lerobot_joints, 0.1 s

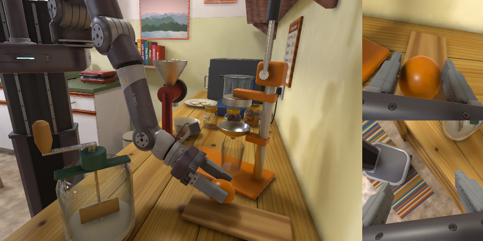R joints -9 27 -2 129 47 37 29, 362 -43 338, -8 43 -90, 89 45 13, 94. L joints 32 68 73 19 -157 47 -8, 485 527 75, 58 70 -42, 77 -64 0, 62. Torso joints 934. Camera 858 293 379, -90 30 -31, 31 95 2
{"right_j1.pos": -8.5, "right_j2.pos": 27.2, "right_j3.pos": -2.0, "right_j4.pos": 129.0, "right_j5.pos": 46.9, "right_j6.pos": 36.5, "right_j7.pos": 29.3, "right_grip.pos": 100, "left_j1.pos": 31.7, "left_j2.pos": 67.7, "left_j3.pos": 73.3, "left_j4.pos": 19.3, "left_j5.pos": -156.8, "left_j6.pos": 46.8, "left_j7.pos": -8.2, "left_grip.pos": 66, "t1.pos": 933.8}

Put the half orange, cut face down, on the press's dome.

{"right_j1.pos": -8.5, "right_j2.pos": 26.8, "right_j3.pos": -1.3, "right_j4.pos": 128.7, "right_j5.pos": 47.0, "right_j6.pos": 36.5, "right_j7.pos": 29.1, "right_grip.pos": 100, "left_j1.pos": 32.0, "left_j2.pos": 51.4, "left_j3.pos": 85.2, "left_j4.pos": 24.1, "left_j5.pos": -151.1, "left_j6.pos": 47.6, "left_j7.pos": -9.8, "left_grip.pos": 64, "t1.pos": 934.2}
